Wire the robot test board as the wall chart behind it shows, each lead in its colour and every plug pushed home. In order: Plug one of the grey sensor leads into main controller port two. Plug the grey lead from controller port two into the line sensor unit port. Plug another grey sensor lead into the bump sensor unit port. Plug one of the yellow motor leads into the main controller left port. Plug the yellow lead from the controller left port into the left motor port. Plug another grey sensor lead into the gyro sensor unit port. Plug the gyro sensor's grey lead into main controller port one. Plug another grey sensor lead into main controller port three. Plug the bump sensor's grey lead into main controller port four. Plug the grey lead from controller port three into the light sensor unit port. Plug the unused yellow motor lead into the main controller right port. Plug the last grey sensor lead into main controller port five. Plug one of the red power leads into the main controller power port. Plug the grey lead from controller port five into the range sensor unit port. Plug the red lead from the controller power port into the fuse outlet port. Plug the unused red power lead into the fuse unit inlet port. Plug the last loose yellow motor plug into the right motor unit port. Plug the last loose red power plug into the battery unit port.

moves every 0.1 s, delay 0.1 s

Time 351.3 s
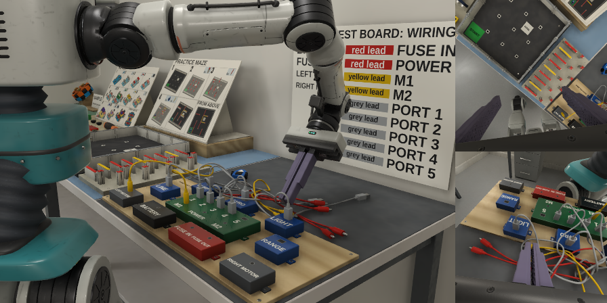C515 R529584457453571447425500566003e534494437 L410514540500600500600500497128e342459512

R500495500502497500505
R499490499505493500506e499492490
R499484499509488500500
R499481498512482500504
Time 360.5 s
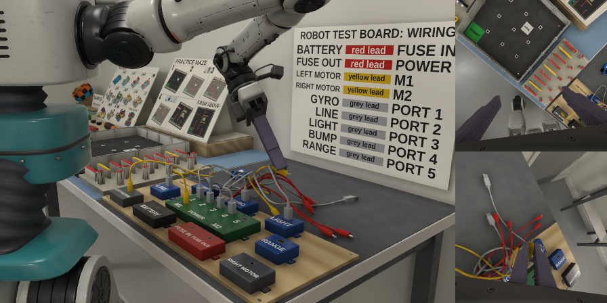C515 R526566456536582455501451413010e529479424 L410515540500600500600500497128e342459512

R476509484482483531500
R474507483484483532500
R474504482487483533500
R475500483490483534500e501505498
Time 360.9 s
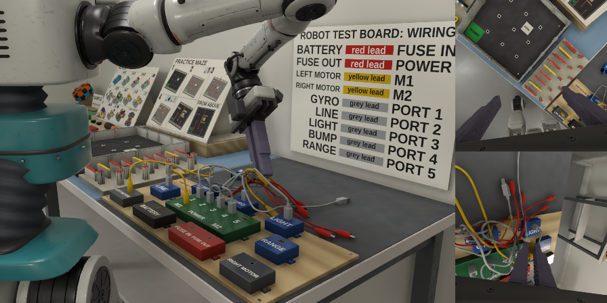C515 R516569449512578438549441435010e531482428 L410515540500600500600500497128e342459512

R475495484493482532500
R474491484496481530500
R473488484497480528500
R472487485498481525500
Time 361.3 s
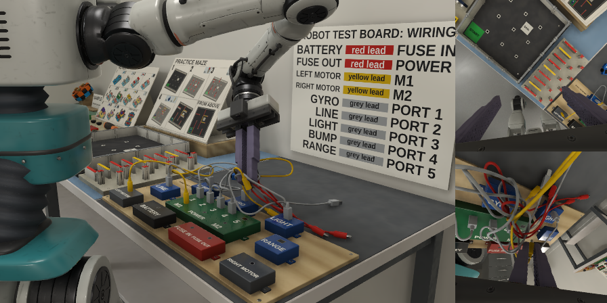C515 R508569443498573432583464458010e531482426 L411515540500600500600500497128e342459512

R473494486498485521500
R474501487497491517500
R476507489496497511500
R478511491496501507500
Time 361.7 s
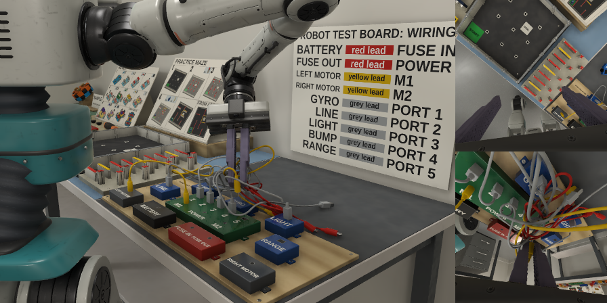C515 R503569439497573432599494490010e530481425 L411515540499600500600501497128e342459512

R480509493
R482505494
hold
hold
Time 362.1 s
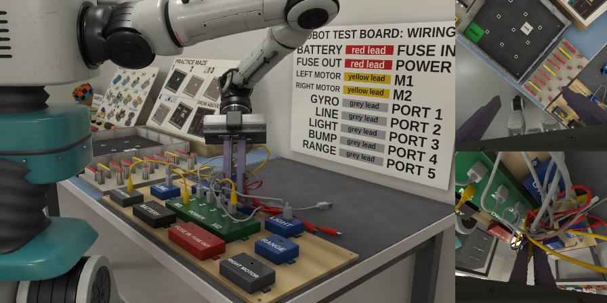C515 R502574438497572430600497493010e531484429 L411515540500600500600500497128e342459512

hold
hold
hold
hold
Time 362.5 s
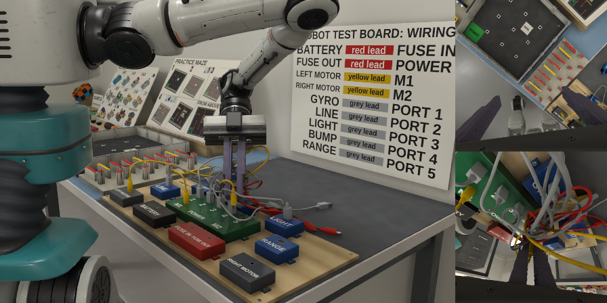C515 R502574438497572431600497493010e531485429 L411515540500600500600500497128e342459512

hold
hold
hold
hold
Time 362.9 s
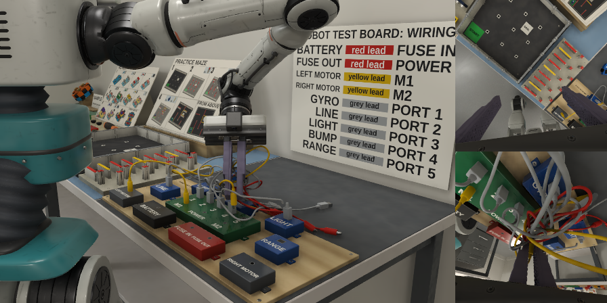C515 R502574438497572431600497493010e531485429 L411515540500600500600500497128e342459512

hold
hold
R490497497
R497497499499505504500
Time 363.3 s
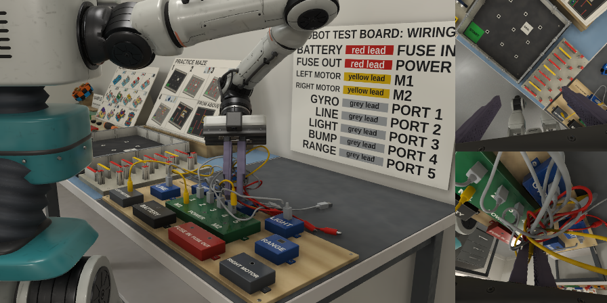C515 R502574438497572431600497493010e531485429 L411515540500600500600500497128e342459512

R503496502504504502500
R508495505510503500500
R513493507514502499500
R516491508517502498500
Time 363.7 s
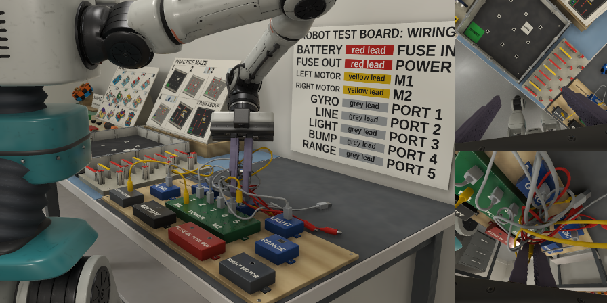C515 R504573439494575434600499491010e529480424 L410515540500600500600500497128e342459512

R516489509518501498500
R512487508518500498500e472481457
R508484506516500498500e471490457
R506484503513500498500e475511455
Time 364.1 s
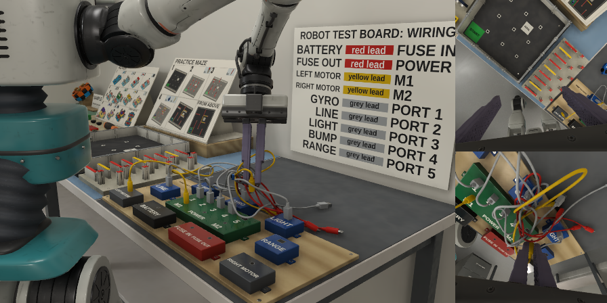C515 R511568443495591458599500489010e519469407 L410515540500600500600500497128e342459512

R503487501508500499500e485530461
R501490500504500499500e494535475
Re500523490
hold
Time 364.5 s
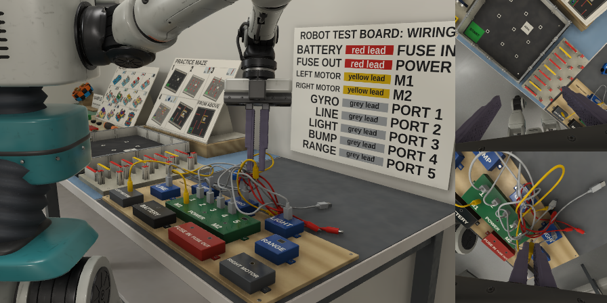C515 R513563444497596472599500489010e511478391 L410515540500600500600500497128e342459512

R500500500
hold
hold
hold
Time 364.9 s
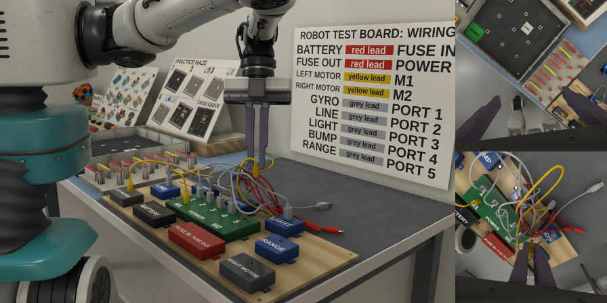C515 R513562444497596472599500489010e512480390 L410515540500600500600500497128e342459512

R501498500499502502500
R503496499499505504500e502506501
R507494497498510506500
R509492495496514507500
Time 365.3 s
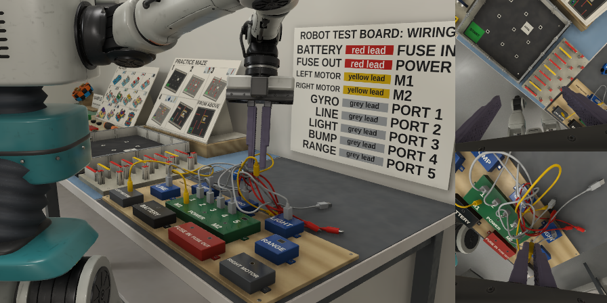C515 R513561444493595471599502485010e512481390 L410515540500600500600500497128e342459512

R510491493495517508500
R511491492495520509500
R510494489493526510500
R508497486490532510500
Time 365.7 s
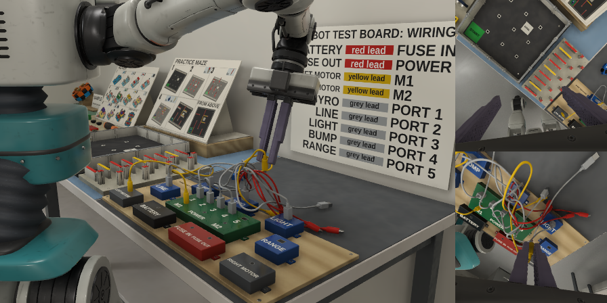C515 R518558441473591470591513460010e513481392 L410515540500600500600500497128e342459512

R504499485488536509500
R499501485488537508500e498499498
R495502487489536506500
R493503490491534504500
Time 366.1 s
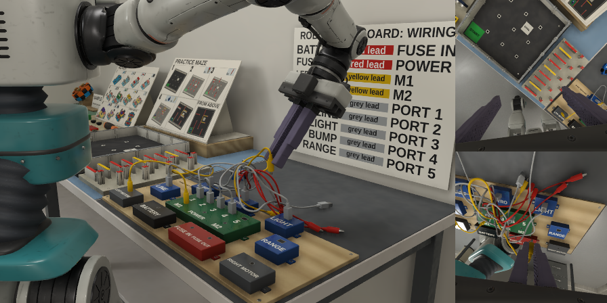C515 R519557435445581477554514417010e514479393 L410515540500600500600500497128e342459512

R494503493493525502500
R496502496496515501500
R498500498498507501500
hold
